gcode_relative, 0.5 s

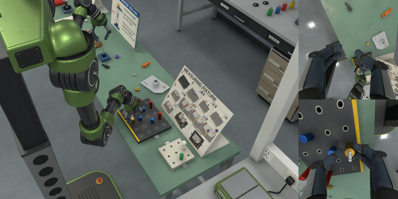R 401 57 61, 0 0 -100, -99 11 0, 26, tips 0 -22 145, 12 20 147, -12 21 147. L 421 460 354, 0 0 -100, 90 -43 0, 32, tips 0 25 146, 12 -24 147, -12 -24 146. Base. Camera -75 -942 1367, 35 60 -72, 86 -50 0

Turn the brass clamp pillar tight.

T1 G91 G1 X-0.5 Y0.3 Z0.1 A-0.3 B0.1 C-1.5 S16.4
T1 M100 (thumb) 0.0 3.2 -0.2
T1 M100 (index) 0.0 -5.9 0.2
T1 M100 (middle) 0.0 -5.6 0.1
T2 G91 G1 X0.0 Y0.0 Z0.0 A0.0 B0.0 C0.0 S32.0
